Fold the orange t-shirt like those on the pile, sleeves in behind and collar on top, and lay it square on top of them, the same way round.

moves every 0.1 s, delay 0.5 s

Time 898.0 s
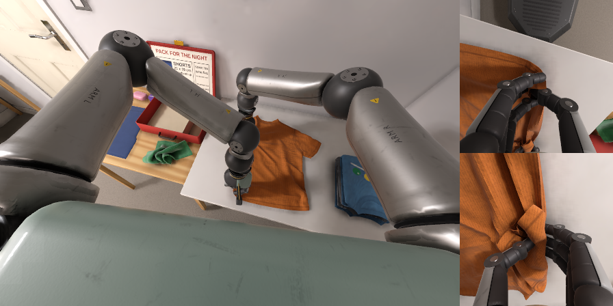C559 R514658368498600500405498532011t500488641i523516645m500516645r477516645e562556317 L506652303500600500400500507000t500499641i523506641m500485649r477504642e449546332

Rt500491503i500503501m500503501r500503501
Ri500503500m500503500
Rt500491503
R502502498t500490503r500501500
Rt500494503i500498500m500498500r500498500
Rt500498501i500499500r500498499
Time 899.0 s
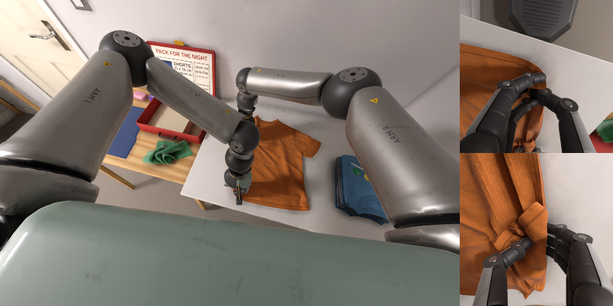C559 R514657368498600500405498532019t500483643i523520646m500520647r477520647e562555317 L506652303500600500400500507000t500499641i523506641m500485649r477504642e450546333

Rt500515494i500491497m500491497r500491497
Rt500513494i500492497m500492497r500492497
R500501499t500510495i500494498r500494498
Rt500507497i500497500m500492498r500497499
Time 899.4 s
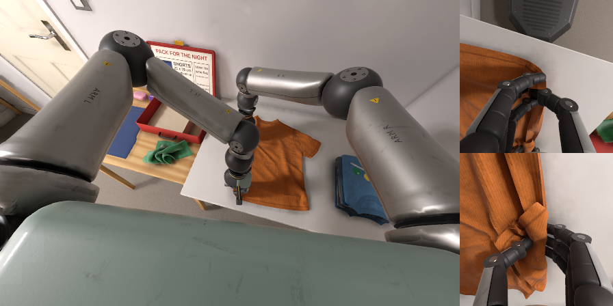C559 R514657368499600500405499532011t500487642i523516646m500516646r477515646e562555317 L506652303500600500400500507000t500499641i523506641m500485649r477504642e449546333

Rt500505498m500493498r500498500
Rt500504499i500499500r500499500
Rt500510496i500496499m500491497r500496499
Rt500511495m500490497r500495498
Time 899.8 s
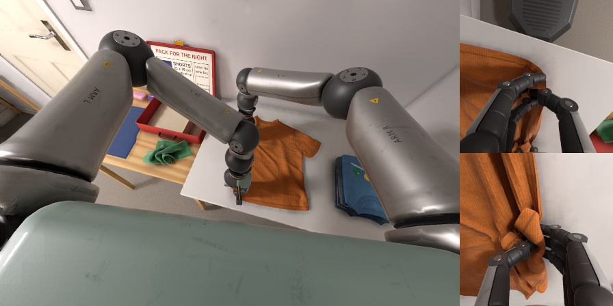C559 R514658368498600500405498532002t500494640i523509643m500514645r477508644e562556317 L506652303500600500400500507000t500499641i523506641m500485649r477504642e449546332

R500502498t500512494i500495498m500489496r500494498
Rt500513494i500494498m500488496r500494498
R500501499
hold
Rt500513493m500487496r500495498
Ri500495498r500495498
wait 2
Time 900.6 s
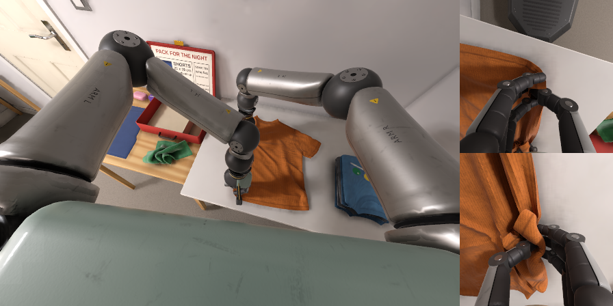C559 R514658368498600500405498532002t500494641i523507644m500514646r477506644e562556317 L506652303500600500400500507000t500499641i523506641m500485649r477504642e449546333

Rt500514493
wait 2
R500499498m500486495 L500499499
R501495498500499500500r500495498 L501498499
R501490499500498500500 L501496499
R502485499500498500500i500495499r500496499 L502495498
R503481498500497499500t500513493m500484494 L502494498
R504478499500497499500 L503493498
R505477499500497499500t500513493i500496498r500497499 L504493498500501500500
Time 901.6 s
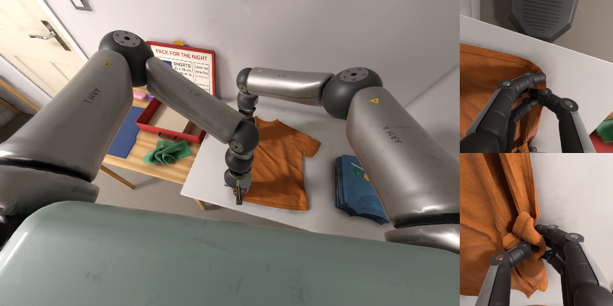C559 R515657367498600500405498532001t500496641i523506644m500515647r477504643e563555317 L507652303500600500400500507000t500499641i523506641m500485649r477504642e450546332

R507478498i500496498m500483494 L504493498
R508478498500498500500t500513493 L504493498500502500500
R509478498500498500500i500496498e508481498 L505493498
R511479497500498500500t500513493e506479498 L505493497500502500500
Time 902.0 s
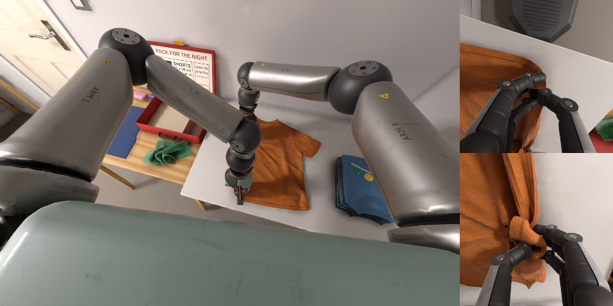C559 R516651367499600500404499528001t500497641i523504644m500515647r477502643e565550317 L507650302500600500400500507000t500499641i523506641m500485649r477504642e450545332

R512480497500498500500e510481497 L505492497500502500500
R511483497500498500500 L505493498500502500500
R510487496i500496498m500482493r500498499 L505496497
R507489498t500513492 L504496498500501500500
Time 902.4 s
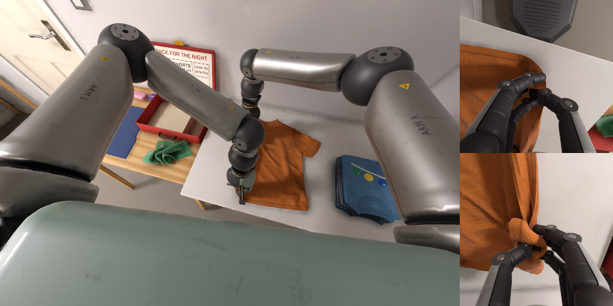C559 R519639367499600500403499525001t500497641i523504644m500515648r477500642e569542317 L509646302500600500400500510000t500499641i523506641m500485649r477504642e452542332

R505493498500499500500 L502497499
Ri500496499
R500498499
hold
